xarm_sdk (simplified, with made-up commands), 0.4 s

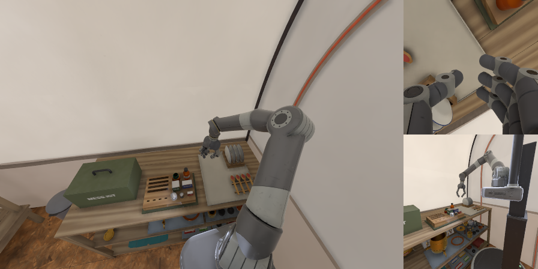R 624 -90 233, 12 8 -99, 69 71 14, 24, tips 0 -25 176, 30 22 178, 0 22 178, -30 22 178. Base. Camera 22 133 959, 74 -21 -64, -27 -96 0
arm.set_servo_cartesian([624.2, -90.4, 233.0, 171.9, 1.6, 135.3])
arm.set_gripper_position(132)
arm.move_thumb(0.0, -24.6, 175.7)
arm.move_index(30.3, 21.7, 178.0)
arm.move_middle(0.0, 22.3, 178.0)
arm.move_ring(-30.3, 21.6, 178.0)
base.move(0.0, 0.0, 0.0)

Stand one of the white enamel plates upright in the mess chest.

arm.set_servo_cartesian([638.5, -190.8, 235.3, 169.1, 3.1, 147.8])
arm.set_gripper_position(77)
arm.move_thumb(0.0, -19.9, 174.8)
arm.move_index(30.3, 17.4, 177.3)
arm.move_middle(0.0, 18.8, 177.6)
arm.move_ring(-30.3, 17.4, 177.3)
